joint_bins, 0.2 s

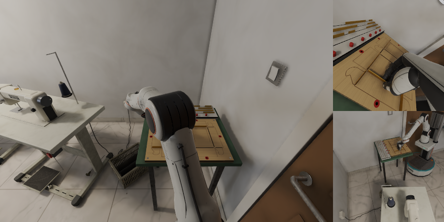R joints -4 28 93 -63 95 99, 606 -96 841, 1 -1 -100, -37 -93 0, 4, tips 21 54 176, 34 79 178, 9 79 177, -14 60 80, -31 60 72. Torso joints 390. Base. Head -23 36. Camera 23 122 1473, 74 -32 -59, -39 -92 0

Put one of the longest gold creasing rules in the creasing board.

128 125 126 126 134 122 9 128 128 128 128 128 128 128 129 128 128 128 132 128 126 130 128 128 128 128 128 128
